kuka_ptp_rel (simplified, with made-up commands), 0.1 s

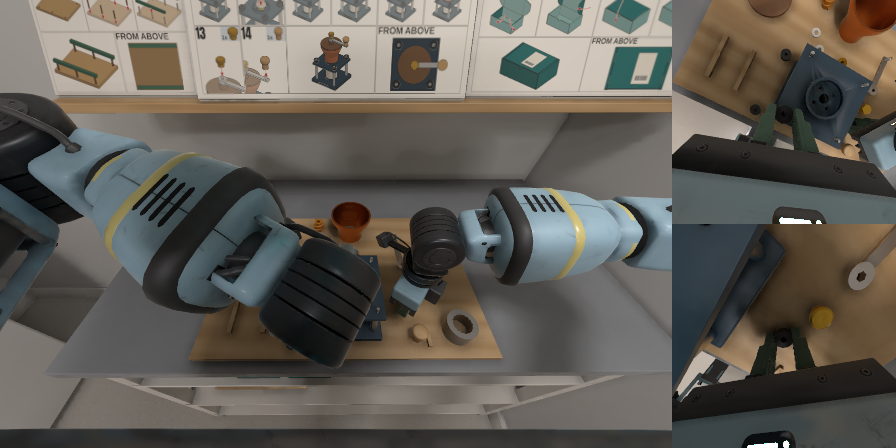R joints 113 38 -105 119 82 -77 -151, 404 -145 878, -1 0 -100, 80 -60 0, 22. L joints 123 12 -96 131 76 -99 -47, 352 34 994, 43 11 -90, 26 -97 0, 23. Torso joints 437. Base. Head 0 46. Camera 178 0 1350, 70 0 -72, 0 -100 0

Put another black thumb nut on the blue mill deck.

R: GRIP(0.0)
L: GRIP(0.0)
